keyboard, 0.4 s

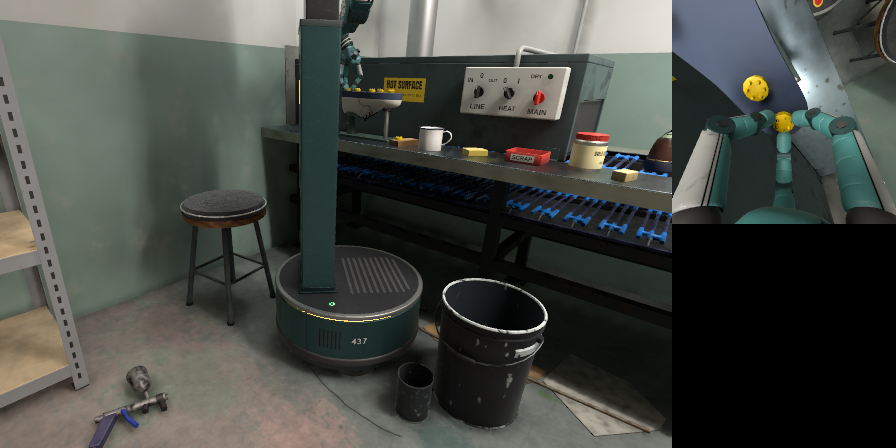R 53 28 1743, 0 100 0, -96 0 28, 22, tips 0 -21 151, 17 10 151, -16 9 151. Base. Camera 910, 1 35 94, 100 -3 0

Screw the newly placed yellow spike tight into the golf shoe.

> r1 z5 thumb 0 -3 1 index 4 2 1 middle -4 2 1
